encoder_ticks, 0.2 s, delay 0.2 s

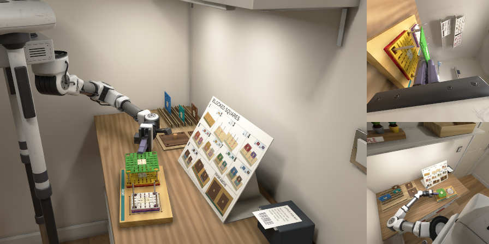R joints -44 68 111 119 34 47 -1, 450 -317 98, -61 -78 -13, -5 -13 99, 4. Torso joints 647. Base. Camera -34 -1385 702, 49 78 -38, 85 -53 0
1551,2826,3308,3405,2430,2579,2038,4,647,0,0,2048

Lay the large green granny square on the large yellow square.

1550,2815,3320,3393,2435,2584,2051,0,647,0,0,2048
